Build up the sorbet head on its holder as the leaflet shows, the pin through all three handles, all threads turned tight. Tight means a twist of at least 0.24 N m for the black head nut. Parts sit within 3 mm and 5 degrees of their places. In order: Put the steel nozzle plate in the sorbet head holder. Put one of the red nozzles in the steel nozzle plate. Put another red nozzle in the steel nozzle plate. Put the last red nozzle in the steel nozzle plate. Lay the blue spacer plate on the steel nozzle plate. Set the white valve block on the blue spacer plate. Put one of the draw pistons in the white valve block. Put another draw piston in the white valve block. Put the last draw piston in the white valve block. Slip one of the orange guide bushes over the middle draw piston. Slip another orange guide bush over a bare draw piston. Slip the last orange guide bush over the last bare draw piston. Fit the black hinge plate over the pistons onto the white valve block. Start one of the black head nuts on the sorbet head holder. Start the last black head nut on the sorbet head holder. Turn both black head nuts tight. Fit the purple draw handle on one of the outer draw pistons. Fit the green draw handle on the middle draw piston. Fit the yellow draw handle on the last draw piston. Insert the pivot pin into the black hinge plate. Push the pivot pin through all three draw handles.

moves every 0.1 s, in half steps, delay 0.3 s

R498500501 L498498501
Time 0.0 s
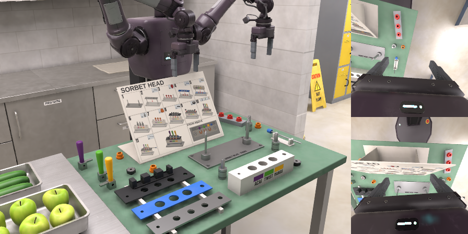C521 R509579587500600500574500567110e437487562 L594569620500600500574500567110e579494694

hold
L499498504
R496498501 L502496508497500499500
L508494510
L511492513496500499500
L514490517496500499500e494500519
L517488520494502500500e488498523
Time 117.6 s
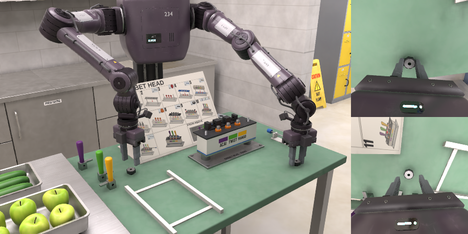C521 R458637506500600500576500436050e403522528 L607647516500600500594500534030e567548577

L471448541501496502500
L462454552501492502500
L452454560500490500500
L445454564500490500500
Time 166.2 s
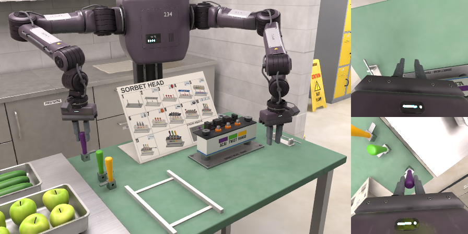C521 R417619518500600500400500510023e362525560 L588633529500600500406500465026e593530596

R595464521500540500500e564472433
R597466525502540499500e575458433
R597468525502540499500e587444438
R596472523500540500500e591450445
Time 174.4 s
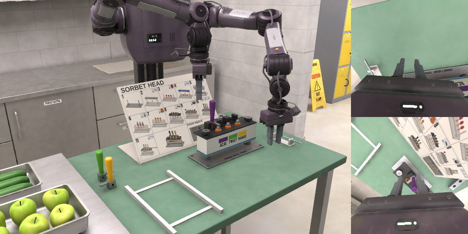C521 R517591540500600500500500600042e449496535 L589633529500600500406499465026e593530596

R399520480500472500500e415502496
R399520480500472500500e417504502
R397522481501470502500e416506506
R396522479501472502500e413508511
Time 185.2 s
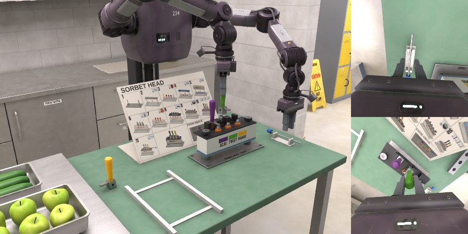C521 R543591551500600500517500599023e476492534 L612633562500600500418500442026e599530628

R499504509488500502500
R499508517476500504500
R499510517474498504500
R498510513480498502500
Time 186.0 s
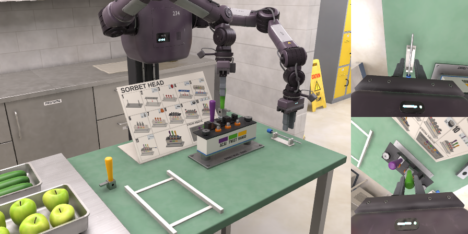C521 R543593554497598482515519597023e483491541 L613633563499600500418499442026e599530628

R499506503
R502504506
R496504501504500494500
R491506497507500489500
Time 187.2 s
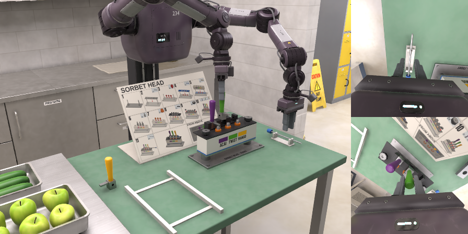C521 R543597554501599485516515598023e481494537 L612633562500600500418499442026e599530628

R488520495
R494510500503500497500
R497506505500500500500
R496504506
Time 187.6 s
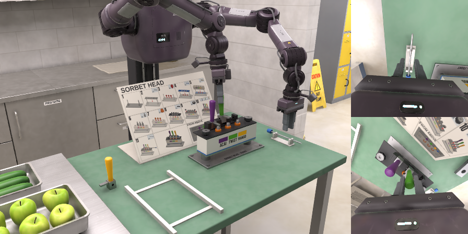C521 R541600553509599489517510598023e477495533 L612633562500600500418500442026e599530628

R498502501506500504500
R502502493513500508500
R503504491516500510500
R503504491513500508500
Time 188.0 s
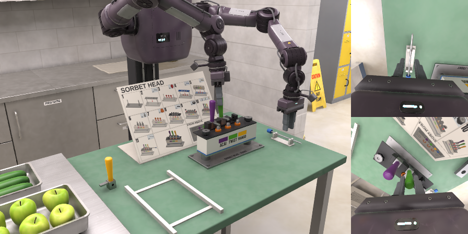C521 R541602553509599489516509598023e476497532 L613633562500600500418499442026e599530628

R500500494508500504500
R497500499503500501500
hold
hold
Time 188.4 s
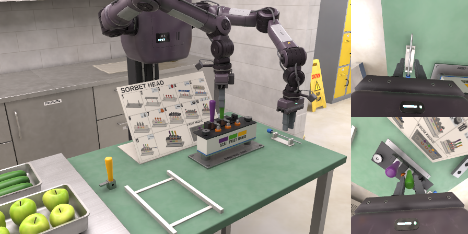C521 R543603551502600500516500599023e477499531 L612633562500600500418500442026e599530628

R496500501500500500512
hold
hold
hold
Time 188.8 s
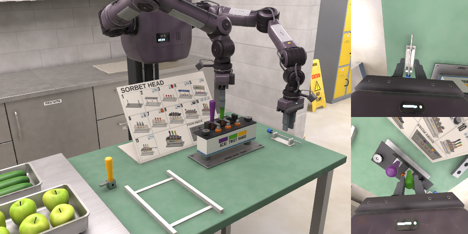C521 R543603551501600500516499599023e477500531 L612633562500600500418500442026e599530628

R498496501
R498476501
R496454499497500499500
R483438493
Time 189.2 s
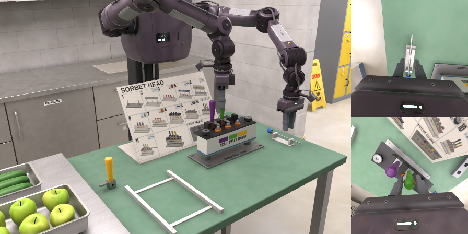C521 R543603551501600501516499599035e477500531 L612633562500600500418500442026e599530628

R470434485500500500509e463460497
R445464466e446472484
R423502451500498500500e434494471
R412520444e429506469
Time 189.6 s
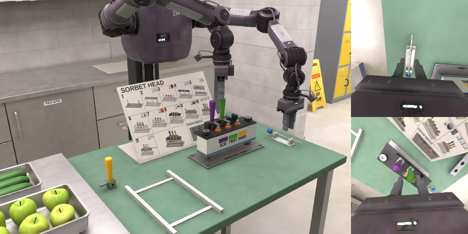C521 R541592550502600499516500599035e474495531 L613633562500600500418499442026e599530628

R412522444501498502500e427508471
R415522446e429510475
R416522448e426510480
R414522448500498500500e426510486
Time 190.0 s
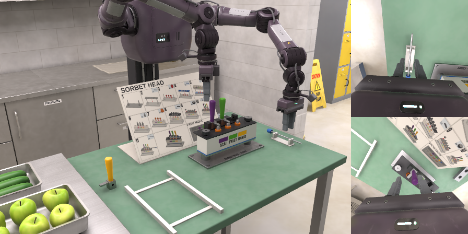C521 R525592539501600500515500599044e459491526 L612633562500600500418500442026e599530628

R413522446e422524486
R413522446e417540485
R413524446499498503500e416550487
R415522446
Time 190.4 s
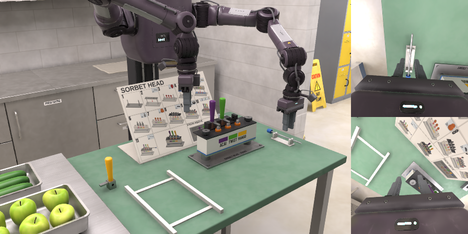C521 R507597526501600500514500599044e441493521 L612633562500600500418500442026e599530628

R415522446
R415520446500498500500
R416520448e433536514
R416522448
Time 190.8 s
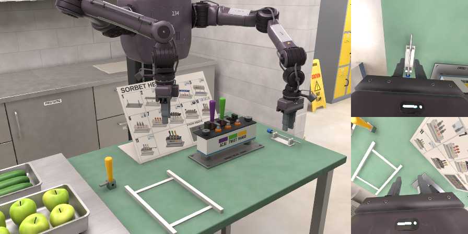C521 R488603514501600500513500599044e422502519 L612633562500600500418500442026e599530628

R416522448498498501500e445538518
R415522446e454534519
R416522448e464526518
R420520448501498502500e473520513
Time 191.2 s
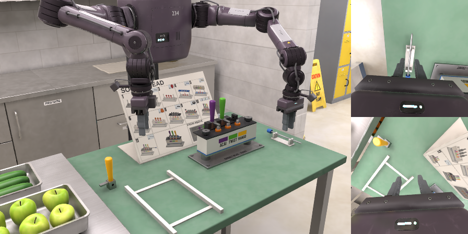C521 R469608501501600500511499599044e405510522 L612633562500600500418500442026e599530628

R426518453e477520512
R440514465e482516510
R459510478498500501500
R482502489
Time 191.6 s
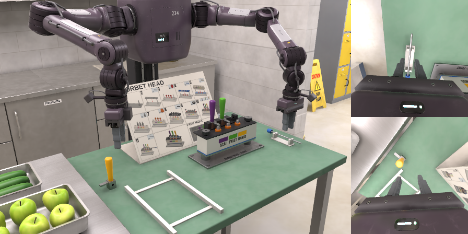C521 R451613489500600501510499600044e395516527 L612633562500600500418500442026e599530628

hold
hold
hold
R501498502
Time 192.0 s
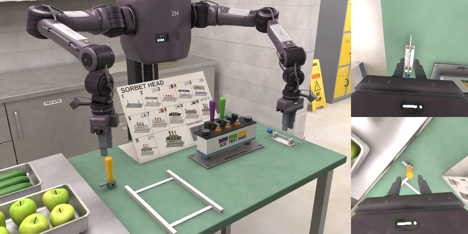C521 R444615484500600500510500600044e391519529 L612633562500600500418500442026e599530628

R501510502
R501530502
R499544504500502500500
R501548504e515522487
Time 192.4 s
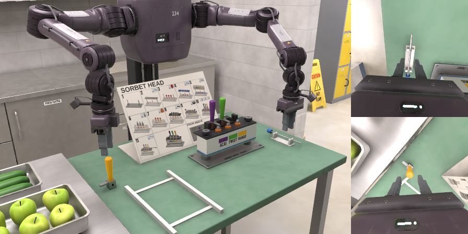C521 R444615484500600500510500600044e391519529 L612633562500600500418500442026e599530628

R501544502e511524488
R499532503e514516491
R499518504e508510493
hold
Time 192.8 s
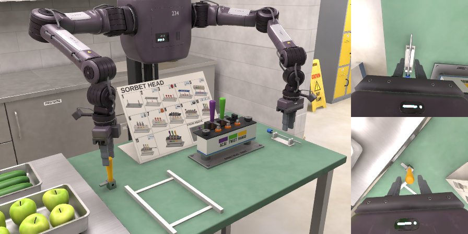C521 R444625484500600501511499599044e393522527 L612633562500600500418500442026e599530628

hold
hold
R501498502500500500466
hold
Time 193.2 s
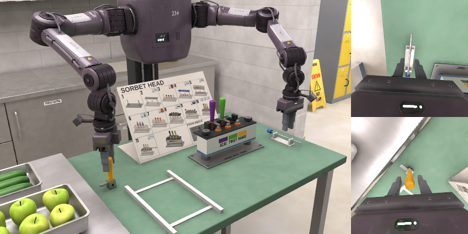C521 R444629484500600500511500599044e394524527 L612633562500600500418500442026e599530628

hold
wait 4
R499498503
hold
hold
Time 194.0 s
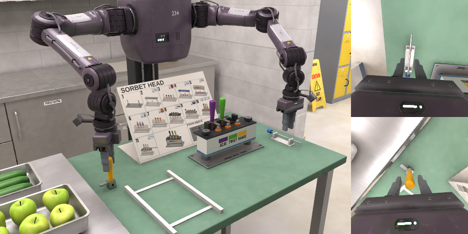C521 R444629484500600500511500599044e394524527 L612633562500600500418500442026e599530628

hold
hold
R501484504
R504458505498498501500
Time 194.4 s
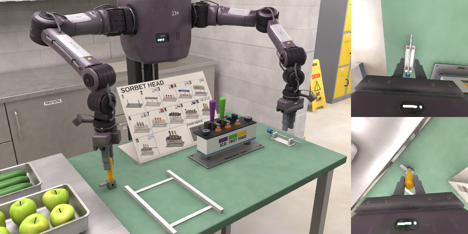C521 R444629484500600500510500599023e394524527 L612633562500600500418500442026e599530628

R520438515498492501500
R544430532500482500500
R565432546500476500500
R576438553501472502500
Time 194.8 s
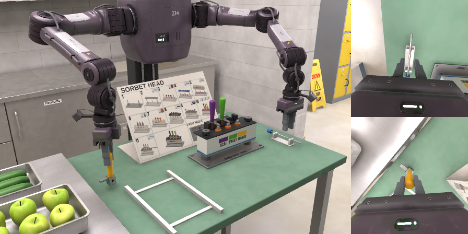C521 R444625484500600500510500600023e393524528 L612633562500600500418500442026e599530628

R579442554501468502500e540476474
R581442554502468499500e546464474
R579442556502470499500e555452476
R577442555500470500500e563442480
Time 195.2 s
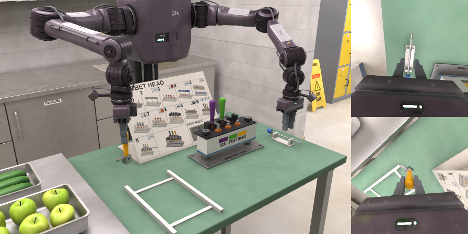C521 R457611493500600500493500600023e395520526 L612633562500600500418500442026e599530628

R577442555500468500500e568434484
R577442555500468500500e570440488
R579442554500470500500e576438494
R579442554502470499500e576438500
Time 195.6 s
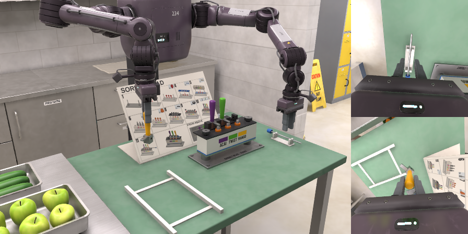C521 R477597506500600500466500594023e406510522 L612633562500600500418500442026e599530628

R579442554502470499500e576442507
R579442554499470498500e576442515
R577444555499468498500e578446521
R577448555500468500500e580458520
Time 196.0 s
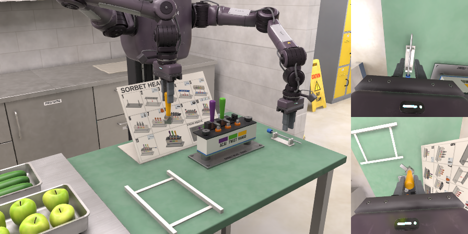C521 R494584518500600500445500583023e421496521 L612633562500600500418500442026e599530628

R581454556502468499500e583468521
R584460557502466499500
R584466559500466500500
R587474560499466498500
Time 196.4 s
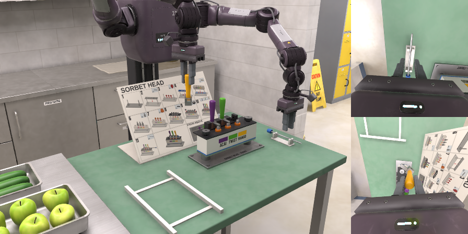C521 R512572530499600500426500568023e437484526 L612633562500600500418500442026e599530628

R587484560499464498500
R587496560500464500500e591496546
R582520557500466500500e588508545
R571546550499470498500e581524535
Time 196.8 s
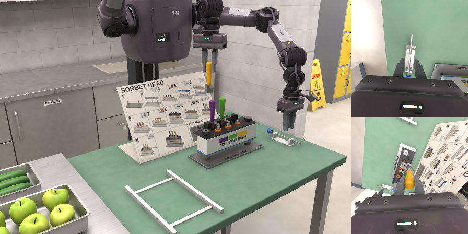C521 R532566543500600500411500546023e456479532 L612633562500600500418500442026e599530628

R555570539501478497500
R533588523501486497500
R514586512499492498500
R503566503
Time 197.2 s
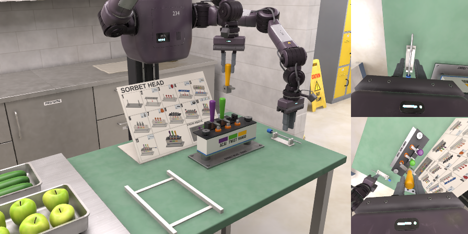C521 R550573556499600500403499522023e475481542 L613633562500600500418499442026e599530628

R498540501
hold
R494502500
hold
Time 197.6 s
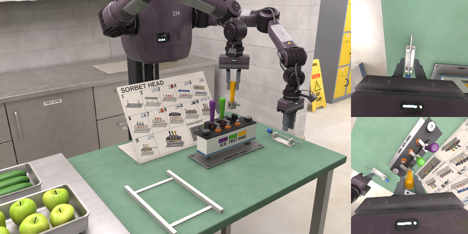C521 R554588558499600500401499517023e484490543 L612633562500600500418500442026e599530628

hold
R487504500498500486500
R481510500495502472500
R480510502495502472500
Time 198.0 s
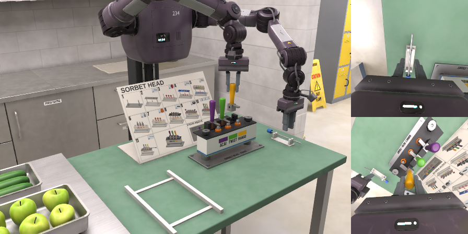C521 R553591558500600500401500517023e485492542 L612633562500600500418500442026e599530628

R482508504498500480500
R491508505499500490500
R497508503
R499508503
